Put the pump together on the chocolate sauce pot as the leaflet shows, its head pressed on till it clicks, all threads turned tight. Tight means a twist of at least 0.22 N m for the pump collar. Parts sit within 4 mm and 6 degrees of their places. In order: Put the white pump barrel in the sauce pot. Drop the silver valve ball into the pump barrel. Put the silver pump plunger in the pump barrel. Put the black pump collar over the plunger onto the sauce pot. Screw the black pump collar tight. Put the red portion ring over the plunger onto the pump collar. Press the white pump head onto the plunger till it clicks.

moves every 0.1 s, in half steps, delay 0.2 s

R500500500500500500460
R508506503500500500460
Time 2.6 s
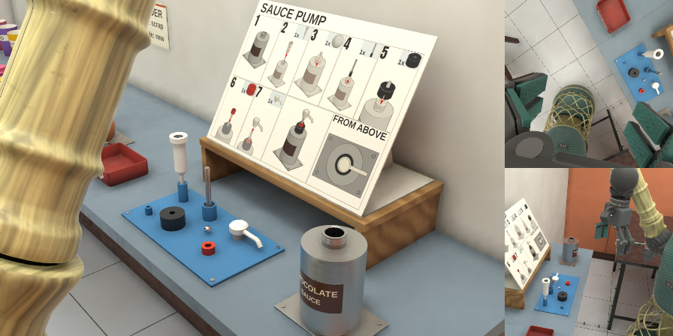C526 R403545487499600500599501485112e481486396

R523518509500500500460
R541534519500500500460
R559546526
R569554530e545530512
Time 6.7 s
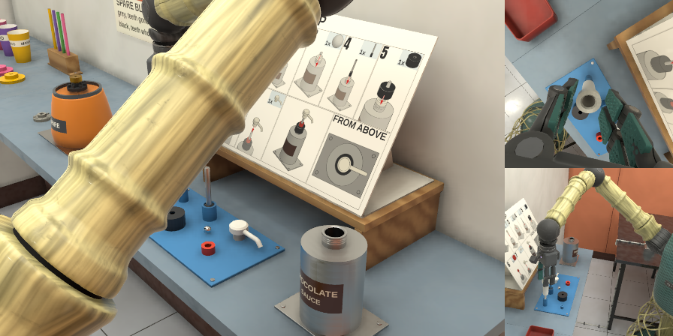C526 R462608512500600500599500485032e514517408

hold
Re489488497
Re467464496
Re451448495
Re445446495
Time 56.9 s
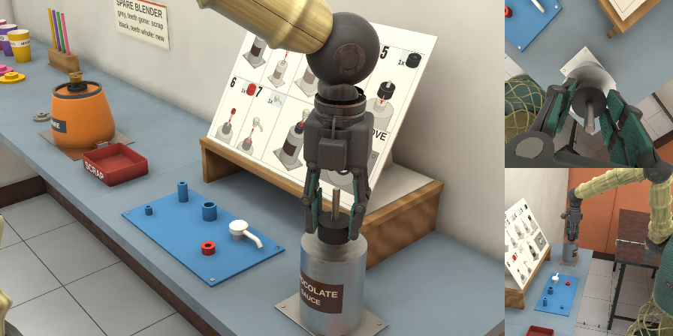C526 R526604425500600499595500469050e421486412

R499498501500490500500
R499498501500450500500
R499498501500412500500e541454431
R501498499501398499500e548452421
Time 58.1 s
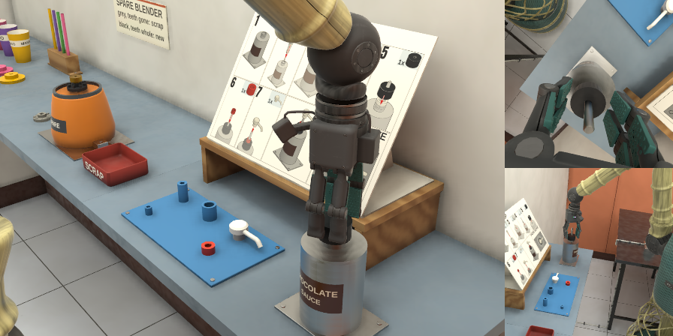C526 R526603426500600500523500597058e450468371

R500498500499408499500e514500483
R499500501499444499500e501500499
R499500501500482500500
hold
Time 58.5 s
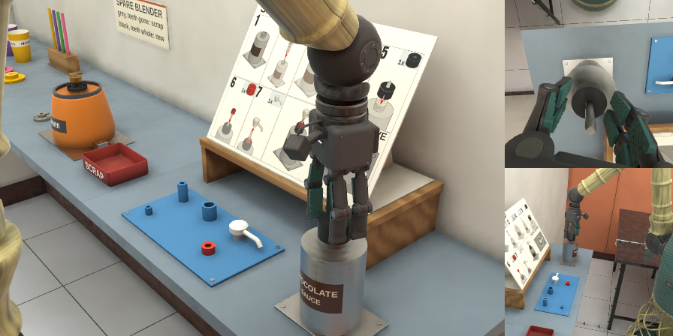C526 R526604426500600500454500589058e455468365

R500498500500500500484
hold
hold
hold
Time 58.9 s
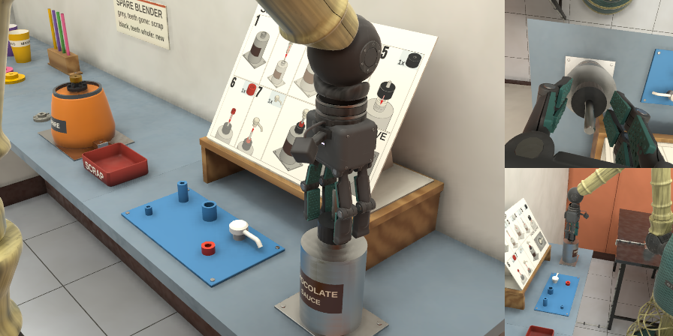C526 R526603426500600500451500587047e455467365

R497500500500508500500
R497500500501544501500e466504537
R497500500501584501500
R499500501500602500500e429516584
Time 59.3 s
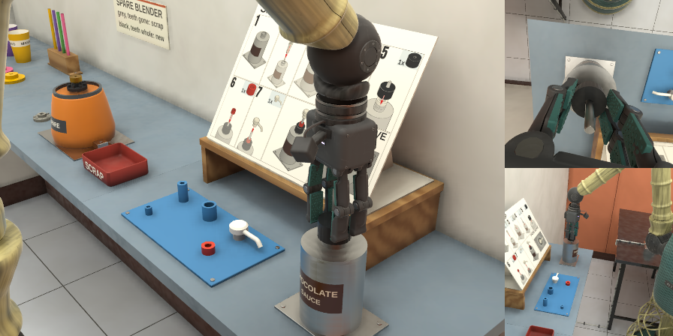C526 R526603425500600500457500590045e452468368

R499500501500604500500
R499500501500606500500e430528592
R499500501500606500500e430534594
R497500503500604500500e436540592
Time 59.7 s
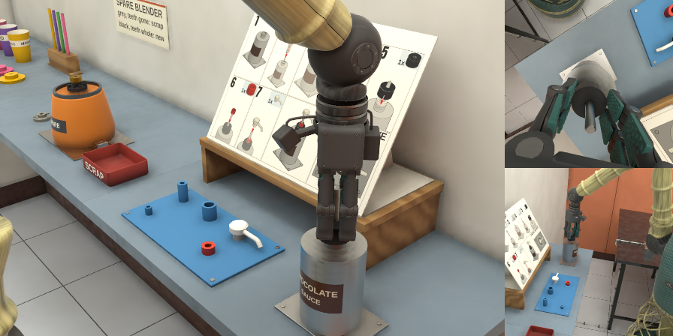C526 R526604425500600500531500595045e437472387

R497498503500604500500e442546589
R499498504500604500500e446552587
R499498504500602500500e453556583
R499498504500598500500e471536551
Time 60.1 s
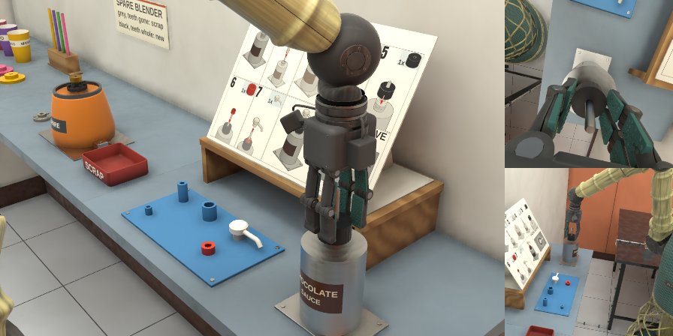C526 R526604425500600500590500544045e425482406

R499498504501592501500e493512516
R500498503501564501500e504498496
hold
R499498504500504500500
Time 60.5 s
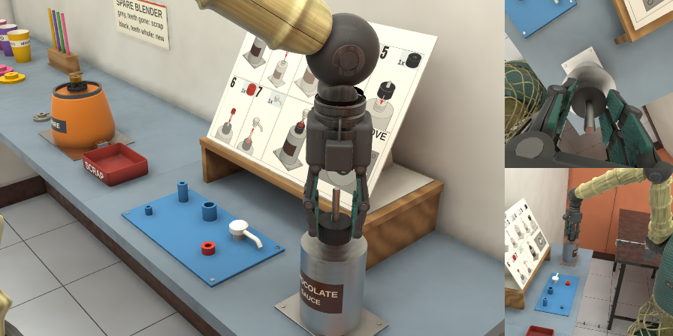C526 R526604425500600500597500475045e421486412

hold
R499500501500500500500
hold
hold
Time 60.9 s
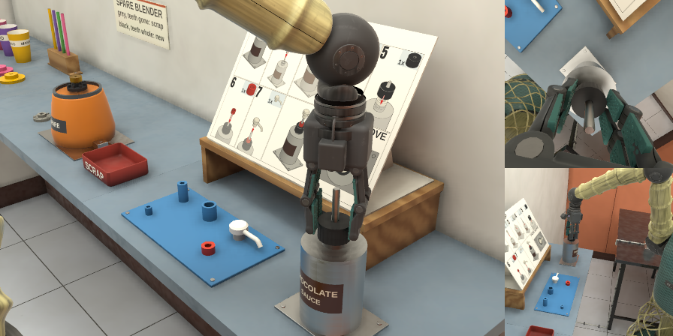C526 R526604425500600499595500469045e421486412

hold
hold
R500500500500500500500
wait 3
R500500500500500500500
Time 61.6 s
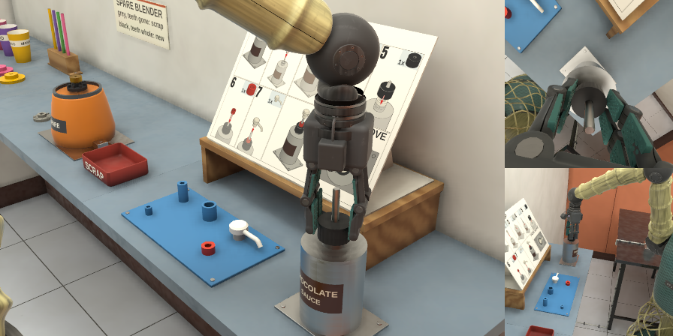C526 R526604425500600499595500468045e421486412

hold
hold
hold
R500500500500500500513
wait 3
R499498499500488500500
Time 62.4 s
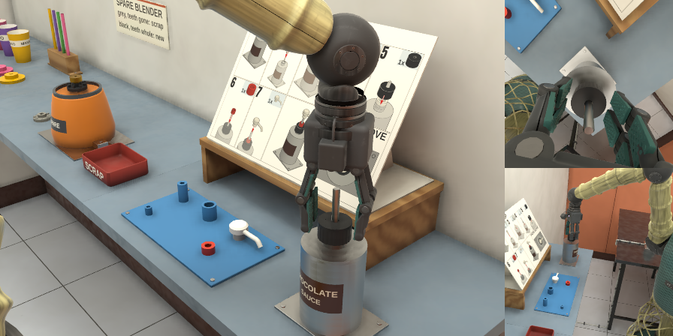C526 R526604425500600499595500468058e421486412

R499498501500450500500
R500498503500416500500e539456434
R501498501501402499500e547454425
R500500500500398500500
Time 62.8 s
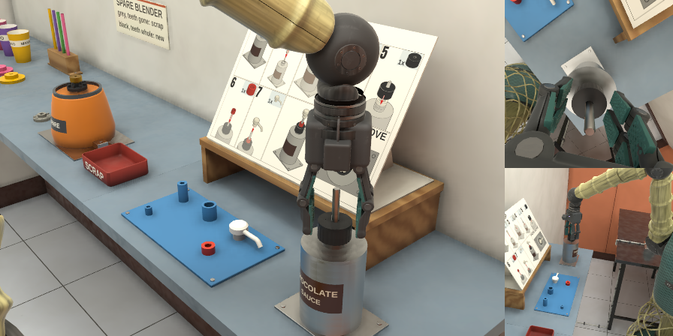C526 R526604425500600499600500503058e426481404

R499500499500396500500e558458414
R500500500500396500500
R499500501500396500500e564470414
R500498500500398500500
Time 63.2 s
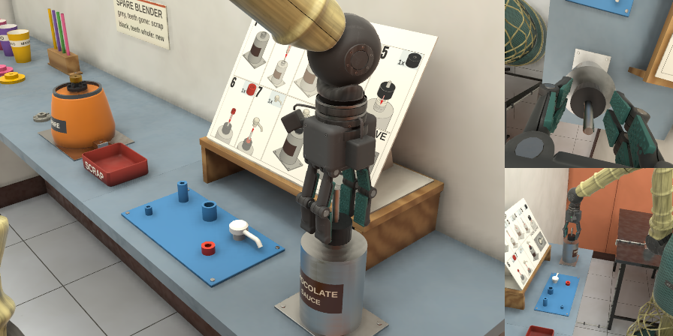C526 R526604425500600500568501573058e439472386

R499498499501398499500e568482413
R499500499501398499500e567488420
R499500499500398500500e544496451
R500500500500404500500e516500482
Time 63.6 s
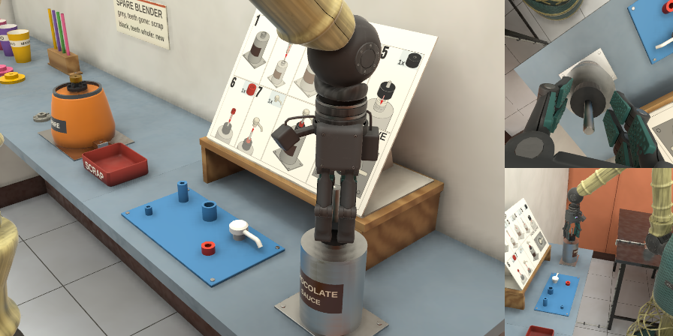C526 R526604425500600500496500600058e453468367

R499500501500440500500e503500497
R499498501500480500500
hold
R500500500500500500484
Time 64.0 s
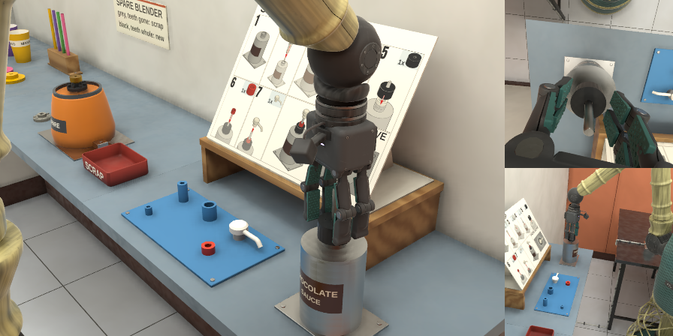C526 R526604426499600500451500587058e456468365

hold
hold
hold
R497498500500506500500
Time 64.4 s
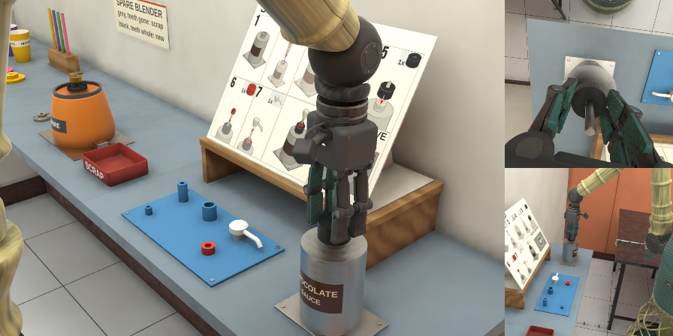C526 R526604425500600500451500587045e456468365

R497498500500540500500
R497498500500580500500e440508568
R499498501500600500500
R499498501500604500500e427522589
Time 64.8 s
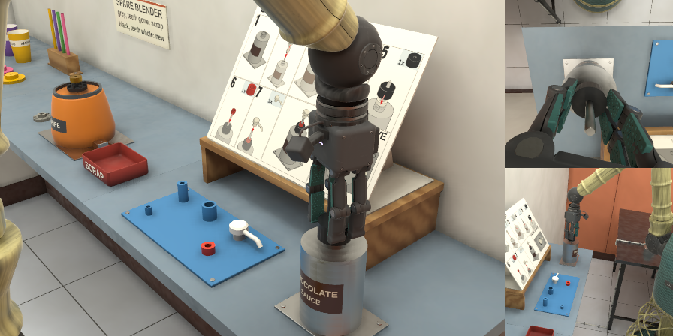C526 R526604425499600500479500598045e449468372

R499498501500606500500
R497498503500606500500e430534592
R497498503500604500500
R497498503500604500500e439546592
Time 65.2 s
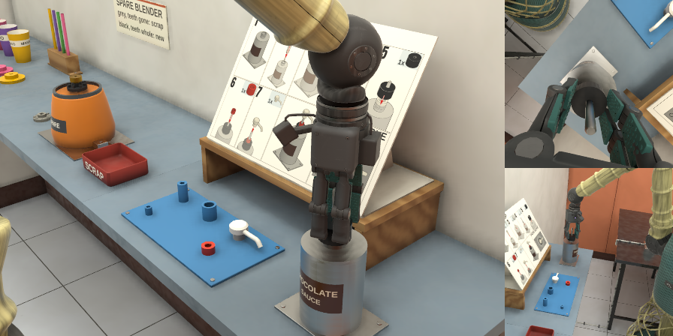C526 R526604425499600500556500583045e435474391

R499498504500604500500
R499498504500602500500e449554585
R499498504500598500500e466540556
R499498504500594500500e483524531
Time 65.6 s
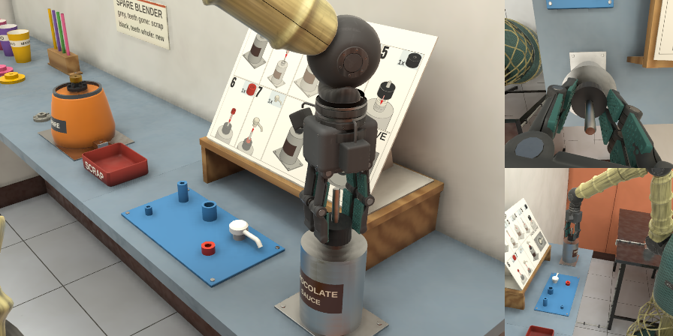C526 R526604425500600500598500518045e423484410

R499498504501568501500e494510514
R500496506501530501500
hold
hold
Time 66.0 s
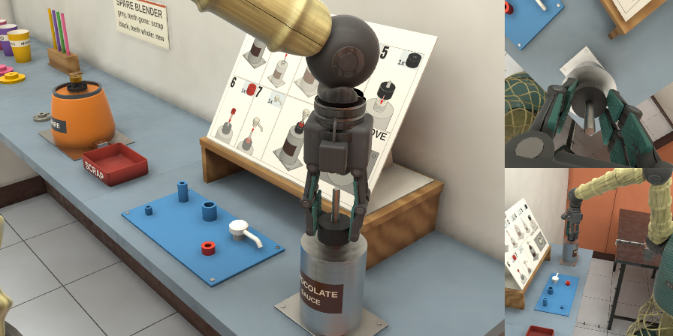C526 R526604425500600499595500470045e420488414

R499500501500500500500
hold
hold
hold
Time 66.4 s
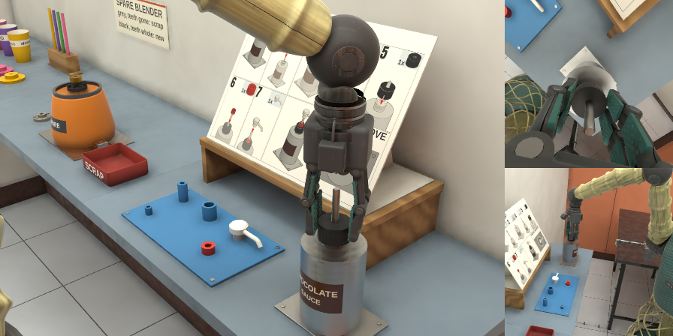C526 R526604425500600499595500469045e420488415

R499500501500500500500
hold
hold
hold
R500500500500498500513
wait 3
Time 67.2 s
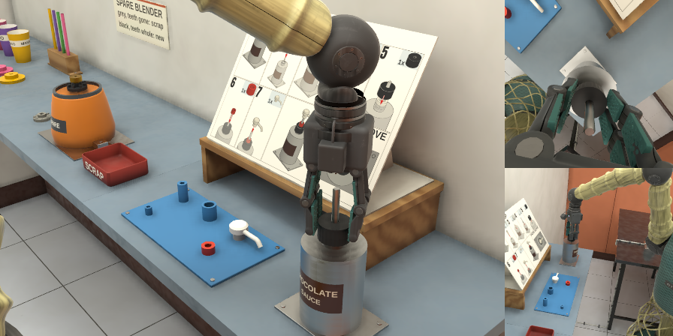C526 R526604425500600499595500469053e420488415

hold
R499498501500466500500
R500498503500424500500e531458441
R500496500500402500500e544450425
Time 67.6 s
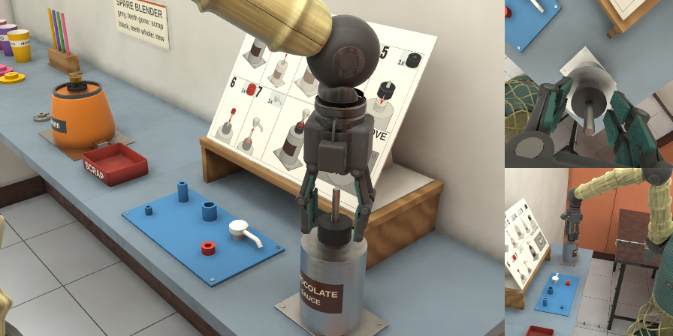C526 R526605425500600499596500472058e422486412

R500498500500396500500e550450420
R499500501501396499500
R500500500501396499500e560460413
R500498497500396500500
